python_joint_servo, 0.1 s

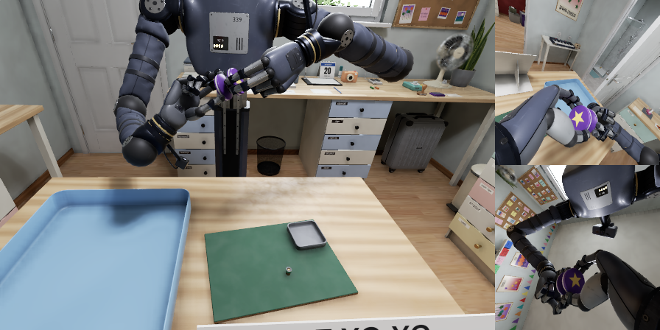R joints 32 15 -34 76 -21 86 7, 485 4 351, 26 83 49, -91 3 42, 48, tips 17 17 124, 23 82 128, 6 79 125, -10 43 56, -22 42 51. L joints 62 52 -56 115 91 -43 62, 495 40 373, -26 -83 -49, -96 26 7, 47, tips 15 -13 124, 24 -74 126, 6 -76 125, -10 -42 56, -22 -42 51. Torso joints 771. Base. Camera 1038 57 504, -85 2 -52, 0 100 4
right.servo_j([0.557, 0.268, -0.585, 1.321, -0.369, 1.497, 0.128])
right.gripper.move(0.048)
right.move_thumb(0.017, 0.017, 0.124)
right.move_index(0.023, 0.082, 0.128)
right.move_middle(0.006, 0.079, 0.125)
right.move_ring(-0.010, 0.043, 0.056)
right.move_little(-0.022, 0.042, 0.051)
left.servo_j([1.080, 0.906, -0.985, 2.012, 1.580, -0.757, 1.087])
left.gripper.move(0.047)
left.move_thumb(0.015, -0.013, 0.124)
left.move_index(0.024, -0.074, 0.126)
left.move_middle(0.006, -0.076, 0.125)
left.move_ring(-0.010, -0.042, 0.056)
left.move_little(-0.022, -0.042, 0.051)
torso.move(0.771)
base.move(0.000, 0.000, 0.000)

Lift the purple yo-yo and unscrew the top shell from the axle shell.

right.servo_j([0.576, 0.337, -0.553, 1.430, -0.576, 1.444, -0.116])
right.gripper.move(0.034)
right.move_thumb(0.016, 0.049, 0.115)
right.move_index(0.023, 0.079, 0.128)
right.move_middle(0.006, 0.053, 0.115)
left.servo_j([1.202, 0.877, -1.037, 2.014, 1.507, -0.967, 1.490])
left.gripper.move(0.032)
left.move_thumb(0.018, -0.051, 0.114)
left.move_index(0.022, -0.054, 0.120)
left.move_middle(0.005, -0.057, 0.119)
left.move_ring(-0.011, -0.042, 0.057)
